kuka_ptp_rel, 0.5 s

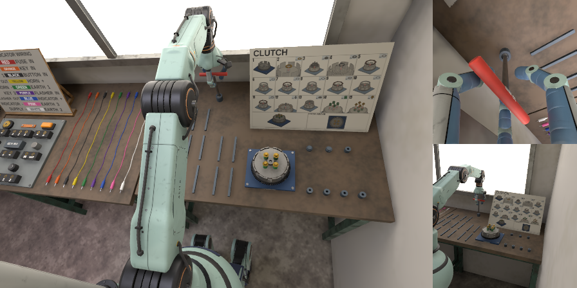R joints -1 53 41 0 77 -117, 660 16 129, 0 0 -100, -47 88 0, 34, tips 0 -26 146, 21 12 147, -22 13 147. Torso joints 236. Base. Camera 21 -212 810, 45 23 -87, 15 -97 -18

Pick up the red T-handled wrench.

GRIP(18.4)
SET_thumb({thumb_x 0.0, thumb_y 6.1, thumb_z 0.0})
SET_index({index_x -6.5, index_y -3.5, index_z 0.1})
SET_middle({middle_x 5.5, middle_y -3.7, middle_z 0.1})
